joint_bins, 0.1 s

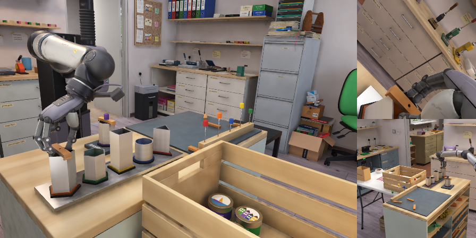R joints 129 63 31 55 -103 -89 101, 427 -620 118, -3 -5 -100, -44 -90 6, 25, tips 12 20 104, 20 57 105, 6 58 105, -8 36 49. Torso joints 735. Base. Camera 810 -1016 340, -28 92 -28, 95 30 5

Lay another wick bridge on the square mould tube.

130 128 128 128 128 126 127 86 128 128 128 128 128 128 128 128 128 128 127 130 128 128 128 128
